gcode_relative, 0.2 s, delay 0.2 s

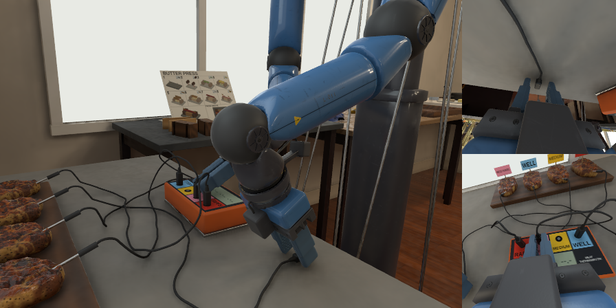R 463 -31 910, 86 -9 -51, -10 -100 0, 11. L 424 180 860, -51 3 -86, -5 -100 0, 36. Base. Camera 796 497 1132, -58 -77 -25, -80 60 2

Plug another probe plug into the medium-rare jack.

T1 G91 G1 X0.0 Y-0.4 Z4.4 A-0.1 B-0.6 C-0.3 S0.0
